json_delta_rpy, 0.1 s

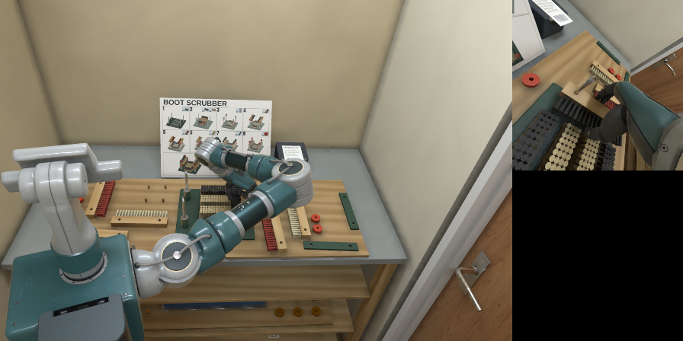R 432 -455 90, -3 1 -100, -29 -96 0, 55, tips 16 11 124, 24 81 125, 6 81 125, -10 43 56, -22 41 51. Base. Camera -437 -106 996, 70 -32 -64, -36 -93 7

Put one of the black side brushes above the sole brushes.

{"arm": {"grip": 0.41}}
